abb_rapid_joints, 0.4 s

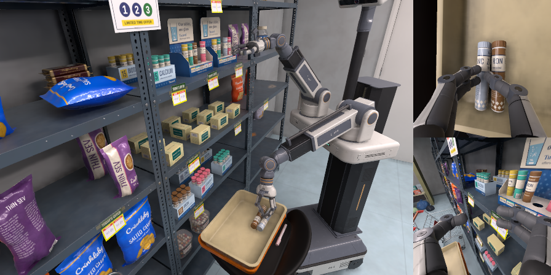R joints -15 135 57 -2 -54 91, 612 -23 1512, 96 23 -15, 24 -97 0, 45, tips 0 -32 130, 12 31 131, -12 31 131. L joints 8 70 99 -22 -61 134, 568 324 813, 13 35 -93, 69 -70 -17, 4, tips 0 11 146, 12 -9 147, -12 -10 147. Torso joints 704. Camera 971 1102 1657, -16 -88 -45, -98 20 -4
T_ROB_R: MoveAbsJ [-15.3,134.8,56.5,-2.0,-53.6,91.3], vmax, fine, tool0;
T_ROB_R: g_MoveTo 45.5;
T_ROB_R: Set_thumb [0.0,-32.0,129.6];
T_ROB_R: Set_index [11.5,30.6,130.5];
T_ROB_R: Set_middle [-11.5,30.6,130.6];
T_ROB_L: MoveAbsJ [8.1,70.5,99.3,-22.0,-61.2,133.8], vmax, fine, tool0;
T_ROB_L: g_MoveTo 3.6;
T_ROB_L: Set_thumb [0.0,11.1,145.9];
T_ROB_L: Set_index [11.5,-9.4,146.8];
T_ROB_L: Set_middle [-11.5,-9.7,146.5];
Set_torso [704.5];

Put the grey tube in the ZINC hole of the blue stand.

T_ROB_R: MoveAbsJ [-15.3,134.7,56.9,-2.0,-53.6,91.3], vmax, fine, tool0;
T_ROB_R: g_MoveTo 45.6;
T_ROB_R: Set_thumb [0.0,-32.2,129.6];
T_ROB_R: Set_index [11.5,30.8,130.5];
T_ROB_R: Set_middle [-11.5,30.7,130.5];
T_ROB_L: MoveAbsJ [8.5,69.3,107.6,-22.1,-60.0,133.8], vmax, fine, tool0;
T_ROB_L: g_MoveTo 3.9;
T_ROB_L: Set_thumb [0.0,11.4,146.0];
T_ROB_L: Set_index [11.5,-9.9,147.2];
T_ROB_L: Set_middle [-11.5,-9.4,147.0];
